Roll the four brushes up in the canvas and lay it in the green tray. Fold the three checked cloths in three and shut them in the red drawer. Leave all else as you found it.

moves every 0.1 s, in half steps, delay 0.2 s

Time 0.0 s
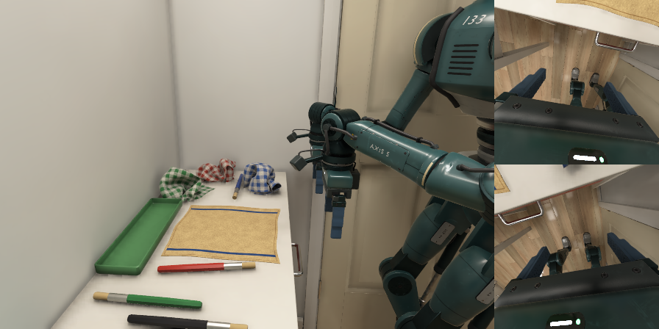C519 R551594485499600499510501599110e612564519 L544587414500600501511499599110e590544354

hold
B502502500
B508506500
B515512500
B523518500
B529523500
B535527500
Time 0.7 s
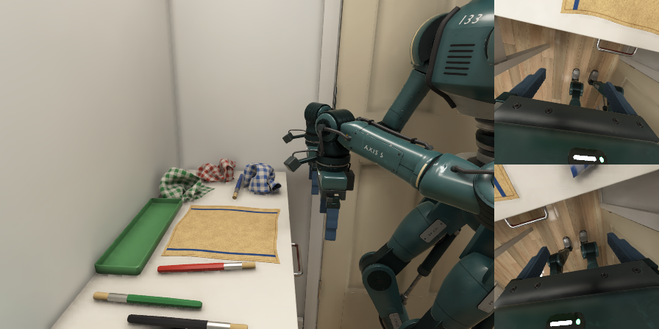C519 R546594482499600499510501599110e609564517 L540587411500600501511499599110e587544352

B539530500
B542533499
B544534499
B545534500
B544534500
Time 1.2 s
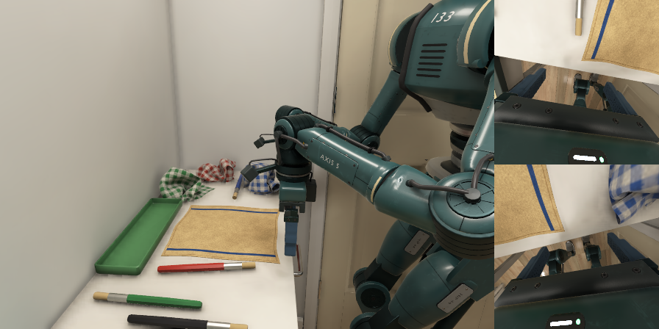C519 R523594468499600499511501599110e588564504 L517587397500600501511499599110e566544339

B542533500
B538530500
B533526500
B528522500
B522517500
